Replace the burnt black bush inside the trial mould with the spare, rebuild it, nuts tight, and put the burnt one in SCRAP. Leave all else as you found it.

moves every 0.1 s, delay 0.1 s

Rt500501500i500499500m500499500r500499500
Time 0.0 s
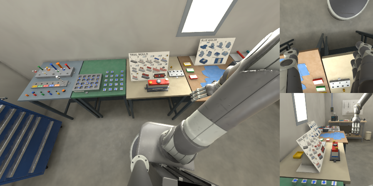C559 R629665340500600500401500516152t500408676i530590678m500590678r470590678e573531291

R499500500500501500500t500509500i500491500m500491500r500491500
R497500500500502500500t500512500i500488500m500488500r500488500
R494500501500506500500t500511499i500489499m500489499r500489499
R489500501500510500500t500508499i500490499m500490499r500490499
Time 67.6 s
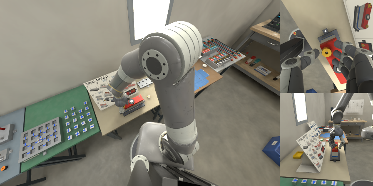C559 R466679328500600500507500600039t500468676i530529678m500530679r470529678e515532294

R500500500500554500500
R500500500500555499500t500505500i500496500m500495500r500496500
R500500500500555499500t500506500i500495500m500494500r500495500
R500500500500554500500i500495500m500494500r500495500
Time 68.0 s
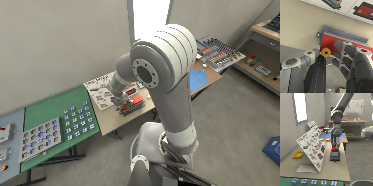C559 R466679328500600499580500560035t500470676i530527678m500528679r470528678e511532289

R500500499501554500500t500506500i500495500m500494500r500495500
R500501500501554500500t500503499i500499500m500498499r500499500
R500501500500542500500t500508497i500497499m500495498r500497499
R501502500500526500500t500514495i500494498m500492497r500494498
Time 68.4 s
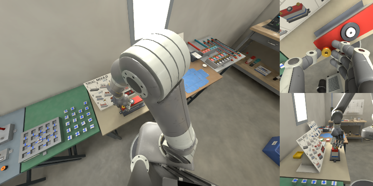C559 R466680328500600500598500483026t500474676i530523678m500524678r470523678e507532284

R501501501500500500500t500517494i500492497m500491497r500492497
R501500500500474500500t500515494
R502500500500458500500t500515495i500495499m500489497r500495499
R502500500500448500500m500488497r500498500
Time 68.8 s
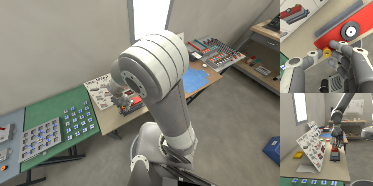C559 R465680328500600500600500495022t500478675i530516675m500524678r470516675e506532284

R502500500500444500500t500513495i500499500
R502500500500444500500t500512496
R502501501500444500500t500509497i500502501m500490498r500501501
R502500501500443500500t500508498r500502501
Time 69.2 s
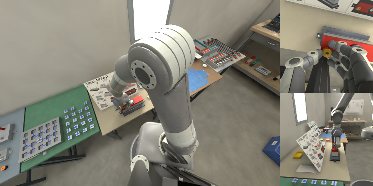C559 R465680328500600500571500570022t500478675i530514675m500524678r470515675e510532289

R502500501500443500500t500507498i500503501m500491498r500503501
R501501501500444500500t500506498m500493498
R501501501500444500500t500505499i500503501r500503501
R500501501500443500500t500504499m500494499
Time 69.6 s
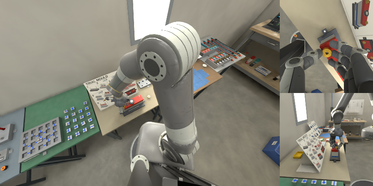C559 R466680328500600500494500600023t500477675i530517676m500524678r470517676e514532293

R500501501500443500500m500493498
R500501501499444500500
R500501500499444500500i500501500r500501500
R500501500500443500500
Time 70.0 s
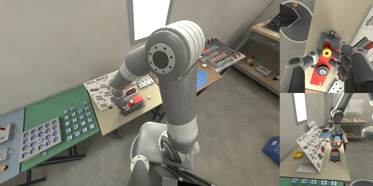C559 R466680328500600500421500561023t500477676i530518677m500524678r470519677e519533298

R500501500500443500500
R499501500500444500500
R500501500500444500500t500505498r500499500
R500501499499444500500t500506498i500499500m500493498
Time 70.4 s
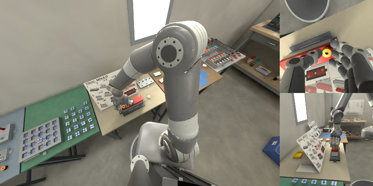C559 R466680328500600500402500480023t500477676i530519677m500523678r470519677e523534303

R500501499499444500500t500507498i500498500m500491498r500498500
R500501499500443500500t500508498
R500500499500443500500t500507498
R500500499500445500500m500493498
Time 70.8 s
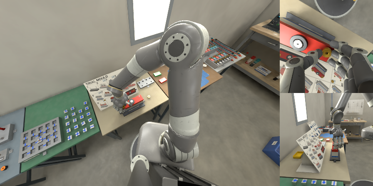C559 R466680328500600500451500413023t500477676i530517677m500523678r470518677e528536309

R500501499500446500500t500506498i500501500r500501500
R501501499500446500500t500504498m500494498e517513520
R501501499500446500500t500504499i500502500r500502500e520516523
R501500499500457500500e519516522
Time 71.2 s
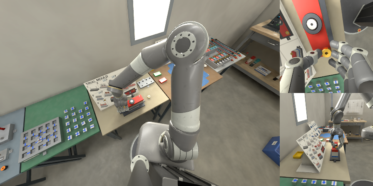C559 R466679328500600500530500405023t500476676i530518677m500523678r470518677e535540316

R501500499500478500500t500507498i500499500m500493498r500499500
Rt500510497i500498499m500492498r500498499
Rt500511496r500497499
R501500500500499500500t500510497
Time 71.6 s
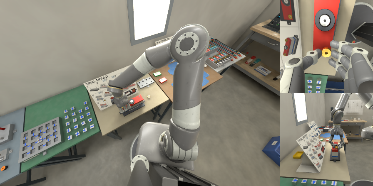C559 R466680328500600500556500417023t500476676i530517677m500522678r470518677e539545322

Rr500499500
hold
R501499499t500508497
R501495499
R501492499t500508498i500500501r500501501
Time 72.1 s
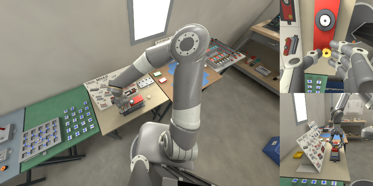C559 R466679328500600500556500417023t500477676i530517676m500523678r470517677e539545322

R501491500r500501500
R501492500t500507498
Rt500505499i500501500m500492498
Rt500503499m500493498r500502500
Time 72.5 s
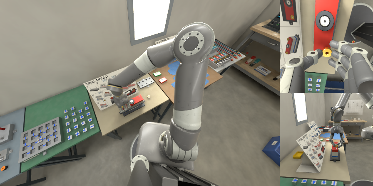C559 R466676328500600500557500418023t500478676i530517677m500524679r470517677e541543320

Rt500502499i500502500m500494498r500502501
Rr500502501
R500498500500501500500m500493498
R500494499500504500500t500505499m500492498
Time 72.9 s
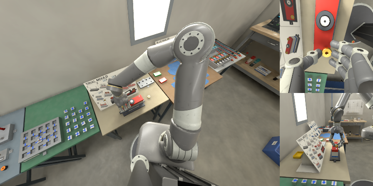C559 R466676328500600500556500417024t500476676i530519677m500524679r470519677e541543320

R499493496500512500500t500506498i500499500r500499500
R497494492500524500500t500507498
R495496489500534500500m500492497r500498499
R494498487500541500500
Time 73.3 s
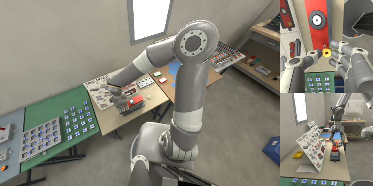C559 R465673326500600500532500405023t500477676i530518677m500524679r470519677e540540317

R494499486500545500500t500504499m500493498r500500499
R494500486500547500500r500501500
R494500486500547500500i500501500r500501501
R493500485500547500500m500492498
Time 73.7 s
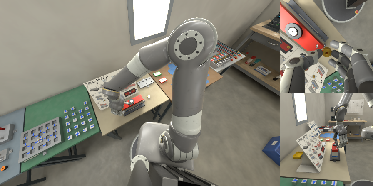C559 R462673320500600500463500407024t500477676i530518677m500524679r470518677e533536310

R494503485499546500500
R495514487500543500500t500504499m500493498
R495526489500539500500
R495536489500536501500t500503499
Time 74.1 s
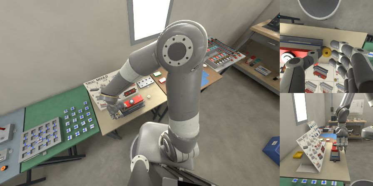C559 R459678313501600500413501452024t500477676i530519677m500524679r470519678e525534304

R496542490500533501500m500494498r500501500
R496543490500531500500
R496541491500529500500t500503499
R497534494501520501500m500493498
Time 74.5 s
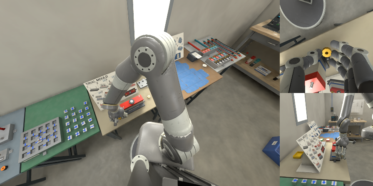C559 R457697309501600499400501500024t500476676i530519677m500523679r470520678e509541307

R499525496501510501500t500504499
R501516498500504500500r500499500
R501511500
R500508500
